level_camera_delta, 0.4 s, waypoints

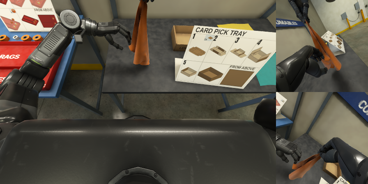R 21 181 409, -8 97 25, -9 -25 96, 0, tips 15 52 121, 23 54 127, 4 51 127, -13 47 122, -27 49 109. L -66 366 410, 55 84 -3, -82 53 -22, 33, tips 15 -23 124, 21 -71 125, 4 -71 126, -13 -71 122, -27 -74 110. Base. Head 0 66. Camera 572, 0 92 39, 100 0 0

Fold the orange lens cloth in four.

R500500500500500500501t506530480i495472485m501485491r500500500l500501500 L490500498491494500502t500500500i500500500m500499499r500499500l500500500 B500500500
